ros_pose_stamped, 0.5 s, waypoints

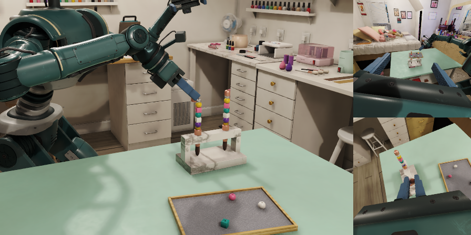R 507 -281 217, 68 25 -69, 35 -94 1, 14. L 449 288 421, 27 -96 -10, -95 -24 -22, 110. Base. Camera 569 -1219 470, -11 94 -32, 99 11 0
right_pose: {position: {x: 0.5070, y: -0.2808, z: 0.2174}, orientation: {x: -0.905, y: -0.166, z: -0.387, w: 0.067}}
right_gripper: {position: 0.0140}
left_pose: {position: {x: 0.4494, y: 0.2882, z: 0.4214}, orientation: {x: 0.539, y: -0.510, z: 0.576, w: 0.344}}
left_gripper: {position: 0.1100}
base: {forward: 0.0000, left: 0.0000, turn_left: 0.000}

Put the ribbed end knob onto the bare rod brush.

right_pose: {position: {x: 0.5011, y: -0.2653, z: 0.2265}, orientation: {x: -0.901, y: -0.186, z: -0.385, w: 0.078}}
right_gripper: {position: 0.0098}
left_pose: {position: {x: 0.4495, y: 0.2882, z: 0.4213}, orientation: {x: 0.539, y: -0.510, z: 0.576, w: 0.343}}
